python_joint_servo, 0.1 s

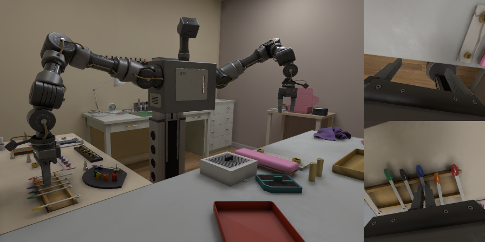R joints -10 107 -36 92 -43 16 -1, 277 -712 26, 0 0 -100, -99 -10 0, 6. L joints -35 129 34 119 -67 22 146, 433 418 212, 0 0 -100, 0 -100 0, 110. Torso joints 670. Base. Camera 1108 -757 365, -80 57 -18, 58 82 2
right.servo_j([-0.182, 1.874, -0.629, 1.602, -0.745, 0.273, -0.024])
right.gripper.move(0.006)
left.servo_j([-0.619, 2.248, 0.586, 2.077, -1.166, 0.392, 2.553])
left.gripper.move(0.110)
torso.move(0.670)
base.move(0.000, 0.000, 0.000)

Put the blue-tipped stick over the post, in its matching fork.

right.servo_j([-0.174, 1.882, -0.636, 1.608, -0.744, 0.277, -0.021])
right.gripper.move(0.000)
